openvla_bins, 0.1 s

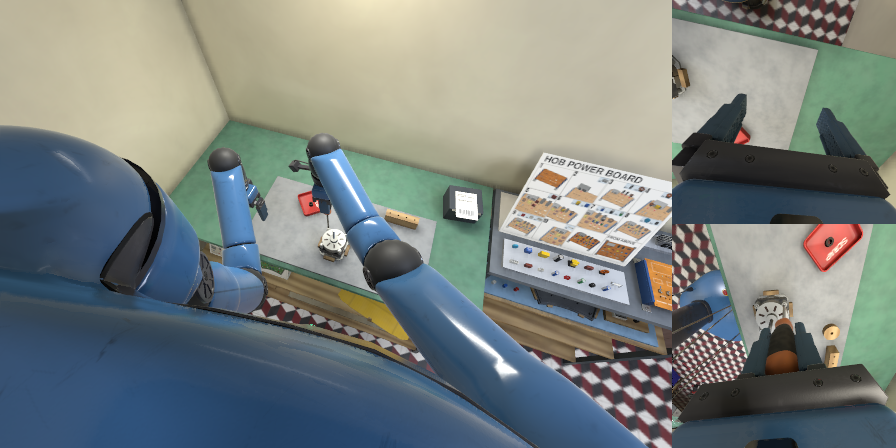R -28 -58 826, 0 50 87, 23 -84 48, 30. L -276 -42 883, 0 50 87, -94 -29 17, 94. Base. Head 25 60. Camera 912, 0 -50 -87

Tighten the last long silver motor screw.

127 126 125 128 124 122 66 128 128 128 128 128 128 255 128 128 128 128 128
